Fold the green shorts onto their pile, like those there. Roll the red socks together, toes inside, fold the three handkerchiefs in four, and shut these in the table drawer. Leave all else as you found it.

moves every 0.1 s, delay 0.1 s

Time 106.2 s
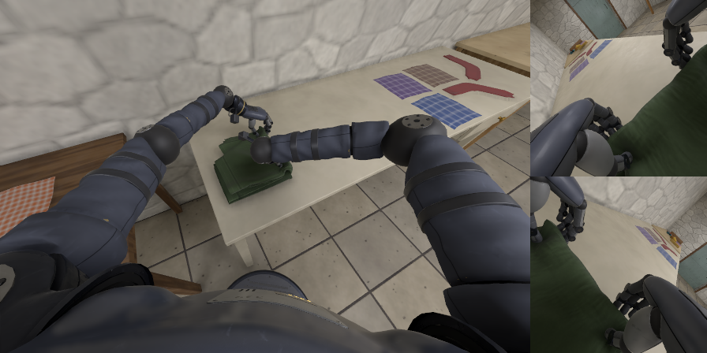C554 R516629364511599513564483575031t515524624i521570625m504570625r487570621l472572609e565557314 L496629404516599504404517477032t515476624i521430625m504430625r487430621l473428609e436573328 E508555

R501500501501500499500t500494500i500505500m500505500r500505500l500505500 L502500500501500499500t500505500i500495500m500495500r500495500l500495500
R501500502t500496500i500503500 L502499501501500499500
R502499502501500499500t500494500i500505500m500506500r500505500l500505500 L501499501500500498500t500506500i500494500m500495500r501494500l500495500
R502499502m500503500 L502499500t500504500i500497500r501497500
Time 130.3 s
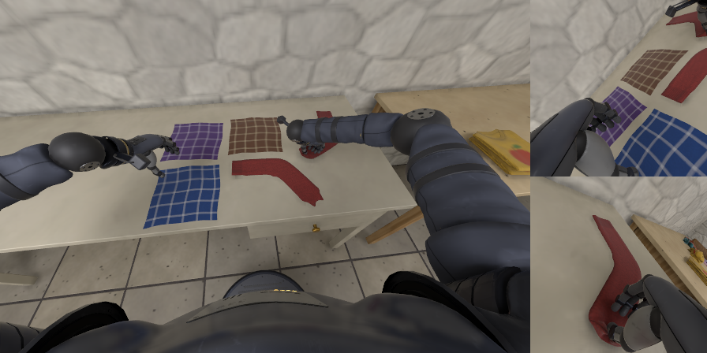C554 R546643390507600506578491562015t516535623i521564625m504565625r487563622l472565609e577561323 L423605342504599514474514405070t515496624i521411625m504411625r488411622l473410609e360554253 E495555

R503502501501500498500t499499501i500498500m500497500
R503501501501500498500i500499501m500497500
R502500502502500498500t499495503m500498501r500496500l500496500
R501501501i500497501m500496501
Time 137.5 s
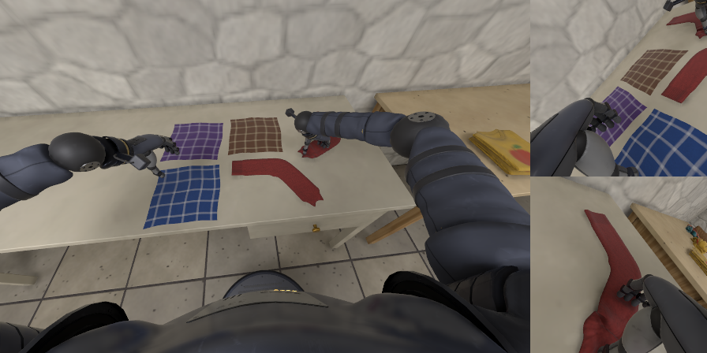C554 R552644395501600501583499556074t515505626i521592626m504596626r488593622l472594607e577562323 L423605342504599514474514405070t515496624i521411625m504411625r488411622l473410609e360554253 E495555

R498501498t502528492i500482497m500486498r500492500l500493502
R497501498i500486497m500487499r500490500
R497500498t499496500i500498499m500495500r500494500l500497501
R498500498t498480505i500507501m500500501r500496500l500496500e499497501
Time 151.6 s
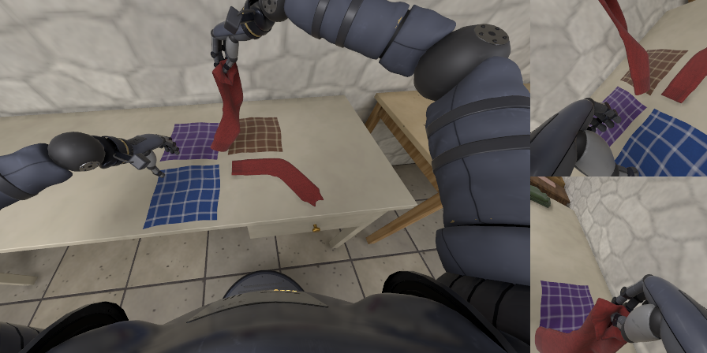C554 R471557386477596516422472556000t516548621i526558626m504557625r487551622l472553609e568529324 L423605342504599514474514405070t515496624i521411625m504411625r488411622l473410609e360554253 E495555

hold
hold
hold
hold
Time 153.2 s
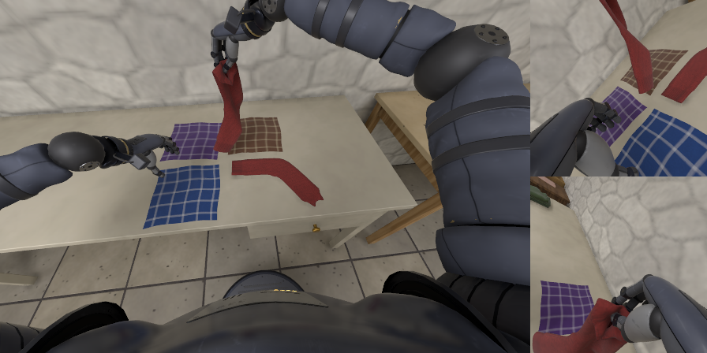C554 R471557386477596516422472556000t516548621i526558626m504557625r487551622l472553609e568529324 L423605342504599514474514405070t515496624i521411625m504411625r488411622l473410609e360554253 E495555

hold
hold
hold
hold
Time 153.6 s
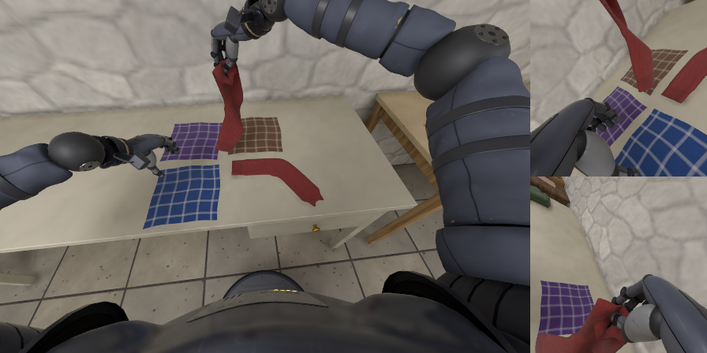C554 R471557386477596516422472556000t516548621i526558626m504557625r487551622l472553609e568529324 L423605342504599514474514405070t515496624i521411625m504411625r488411622l473410609e360554253 E495555

hold
hold
hold
hold
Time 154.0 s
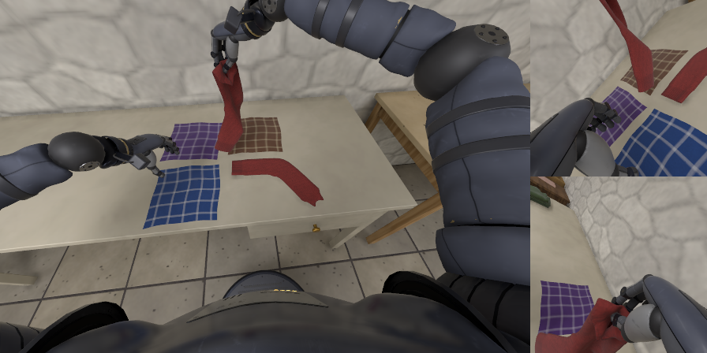C554 R471557386477596516422472556000t516548621i526558626m504557625r487551622l472553609e568529324 L423605342504599514474514405070t515496624i521411625m504411625r488411622l473410609e360554253 E495555

hold
hold
R502506495500496499500
R505512490500492499500
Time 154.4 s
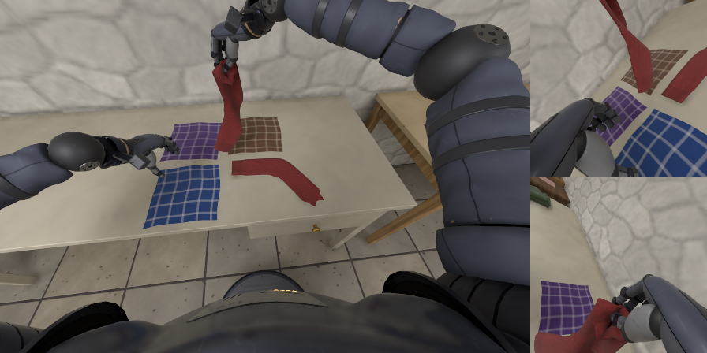C554 R471558385478596516421473555000t516548621i526558626m504557625r487551622l472553609e569530324 L423605342504599514474514405070t515496624i521411625m504411625r488411622l473410609e360554253 E495555

R507514489499491499500e511511500
R507514490499490499500e509509500
R508515491499490499500e509512500
R508515491499491499500
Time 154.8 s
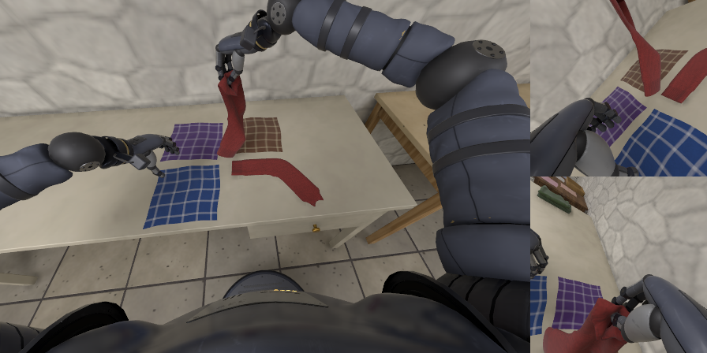C554 R474564381477597511413474543000t516548621i526558626m504557625r487551622l472553609e573535324 L423605342504599514474514405070t515496624i521411625m504411625r488411622l473410609e360554253 E495555

R509516492499492498500
R509515494500494498500
R510515495499496499500
R511516496499498499500
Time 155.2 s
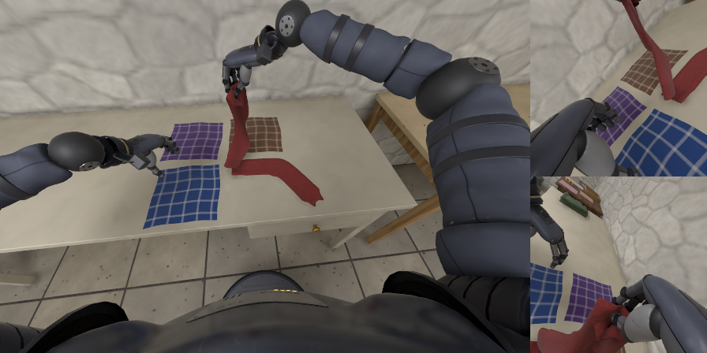C554 R478571378478597508409477535000t516548621i526558626m504557625r487551622l472553609e577540323 L423604342504599514474514405070t515496624i521411625m504411625r488411622l473410609e360554253 E495555

R512516497499499499500
R511515497500499499500
R512514497500499499500
R512514496499499498500
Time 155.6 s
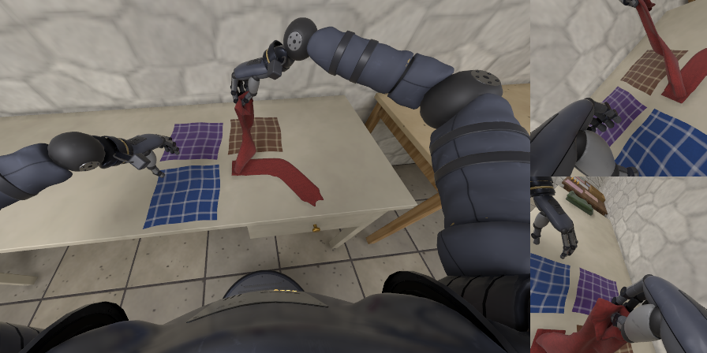C554 R483578376480598508408478534000t516548621i526558626m504557625r487551622l472553609e581544322 L423604342504599514474514405070t515496624i521411625m504411625r488411622l473410609e360554253 E495555

R513514495499500498500
R513514495499501499500e514501494
R513513496500502499500e514501494
R513512496500502499500e512504495
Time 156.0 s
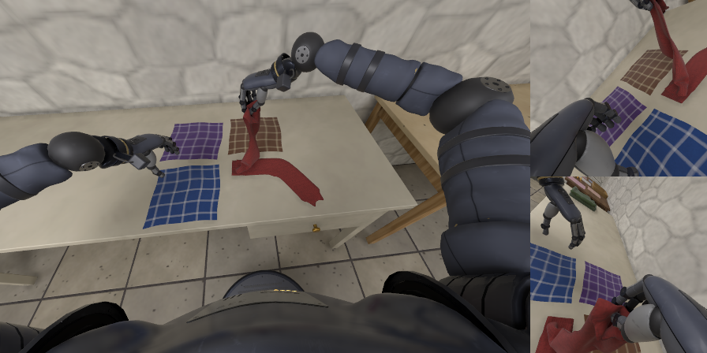C554 R488583374481598507408480535000t516548621i526558626m504557625r487551622l472553609e585545321 L423604342504599514474514405070t515496624i521411625m504411625r488411622l473410609e360554253 E495555

R513513495499502499500e513504494
R513513495499502499500
R514513496
R514514495500502499500
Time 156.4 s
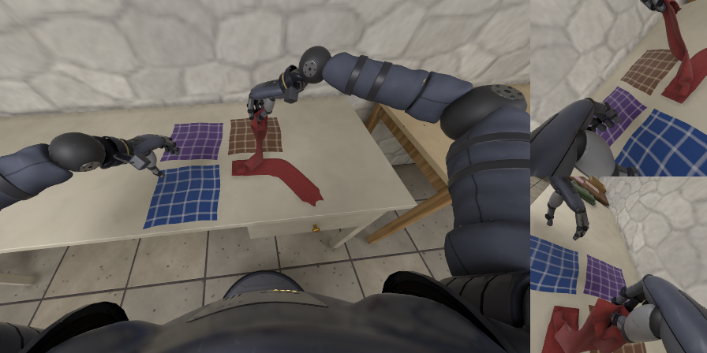C554 R495590372483598507409482538000t516548621i526558626m504557625r487551622l472553609e592548318 L423605342504599514474514405070t515496624i521411625m504411625r488411622l473410609e360554253 E495555

R513513494500502499500
R513512495500502499500
R513513494499503499500
R513513494499503499500
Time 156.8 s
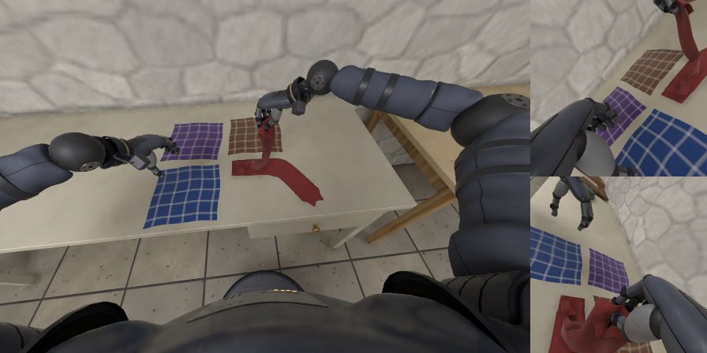C554 R501596370485599507410483541000t516548621i526558626m504557625r487551622l472553609e597549315 L423605342504599514474514405070t515496624i521411625m504411625r488411622l473410609e360554253 E495555

R512514494499503500500
R512514494500503499500
R512513494500504499500e509499494
R512512493500504499500
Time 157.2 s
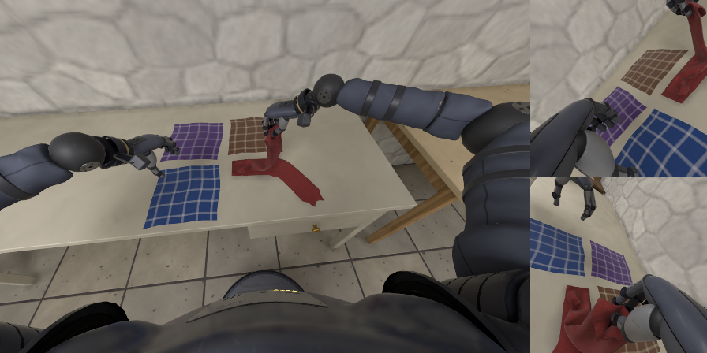C554 R506602367486599507412484546000t516548621i526558626m504557625r487551622l472553609e601550312 L423605342504599514474514405070t515496624i521411625m504411625r488411622l473410609e360554253 E495555

R513513493499503499500
R512514493499503499500
R512513493500504499500
R511512493500504500500
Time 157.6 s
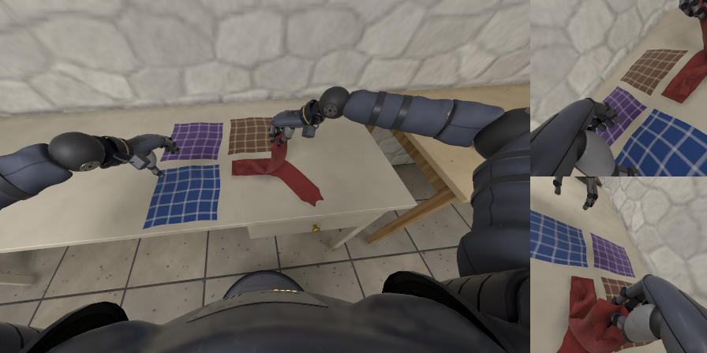C554 R511607364488599508415486551000t516548621i526558626m504557625r487551622l472553609e605551308 L423605342504599514474514405070t515496624i521411625m504411625r488411622l473410609e360554253 E495555

R507508495
hold
hold
hold
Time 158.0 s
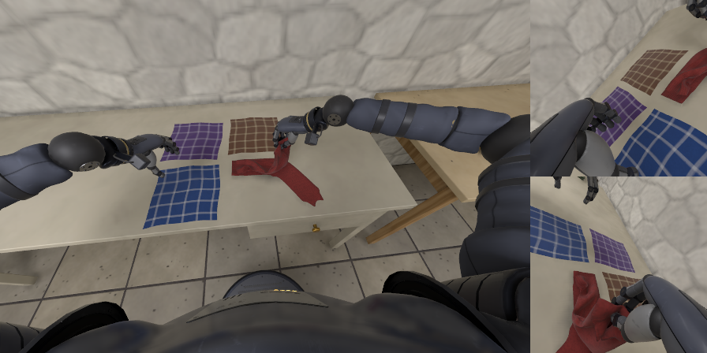C554 R513610363488599508416486552000t516548621i526558626m504557625r487551622l472553609e607552307 L423605342504599514474514405070t515496624i521411625m504411625r488411622l473410609e360554253 E495555

hold
hold
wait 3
R505506497500502499500
R510512493499505499500
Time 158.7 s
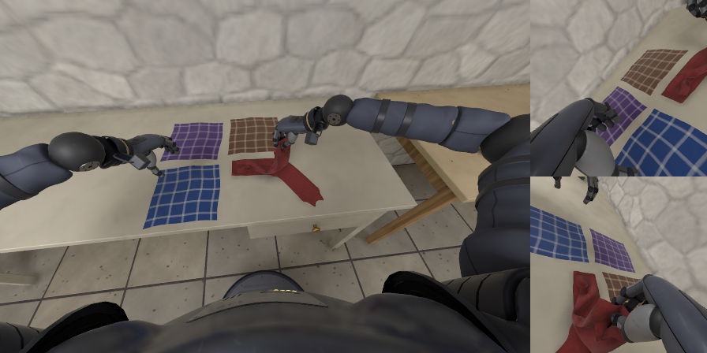C554 R514610362488599508416486553000t516548621i526558626m504557625r487551622l472553609e608552307 L423605342504599514474514405070t515496624i521411625m504411625r488411622l473410609e360554253 E495555

R513515491499506499500
R513515491499505499500
R513516491499505499500
R511515491499505499500
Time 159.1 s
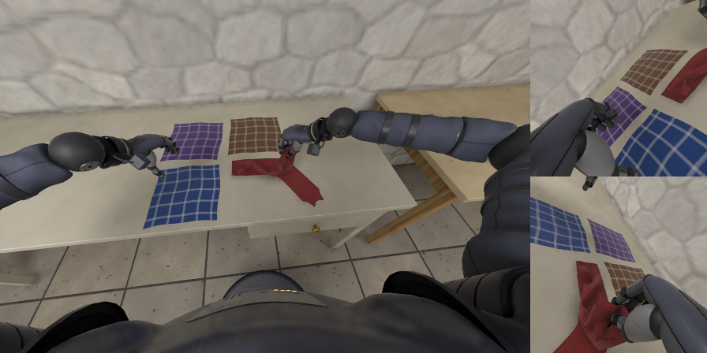C554 R519617359490599507421488560000t516548621i526558626m504557625r487551622l472553609e611555303 L423605342504599514474514405070t515496624i521411625m504411625r488411622l473410609e360554253 E495555

R511515491500506499500
R511515491500506499500
R512515491499506499500
R512514491499506499500
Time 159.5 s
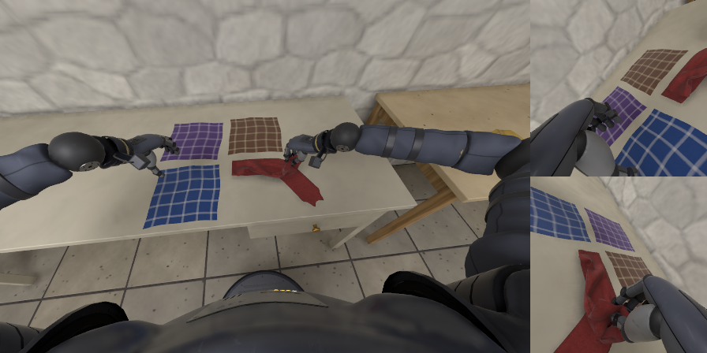C554 R524624355492599507426490567000t516548621i526558626m504557625r487551622l472553609e615558299 L423605342504599514474514405070t515496624i521411625m504411625r488411622l473410609e360554253 E495555

R511514490499506499500
R511515490499506499500e506505492
R510515489499506499500e505504493
R510515490499506499500
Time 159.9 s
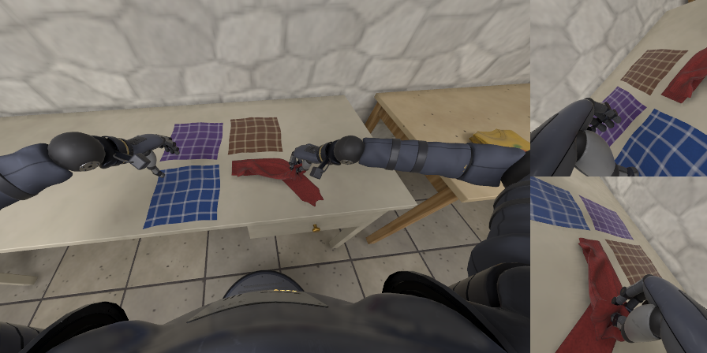C554 R529630350494600506433492574000t516548621i526558626m504557625r487551622l472553609e617561295 L423604342504599514474514405070t515496624i521411625m504411625r488411622l473410609e360554253 E495555

R510516490499505499500
R509517490499505499500
R508517491499505499500
R506516492499505499500
